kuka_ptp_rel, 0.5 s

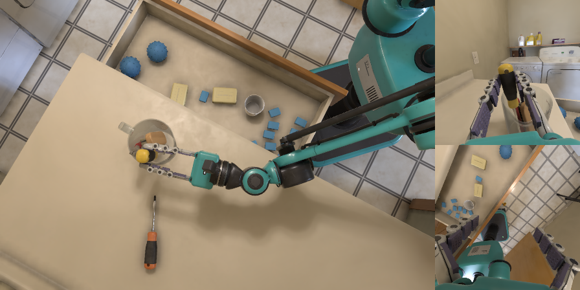R joints 14 8 95 0 90 6, 495 -296 1135, 0 0 -100, -34 -94 0, 116. L joints 2 45 136 94 31 -85, 832 67 1095, 87 -49 4, -49 -86 15, 32. Torso joints 124. Camera 703 182 1951, -4 -11 -99, -96 29 0

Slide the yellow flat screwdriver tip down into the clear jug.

L: PTP_REL {A1 0.08, A2 0.36, A3 0.66, A4 -0.01, A5 0.08, A6 0.02}
L: GRIP(0.4)
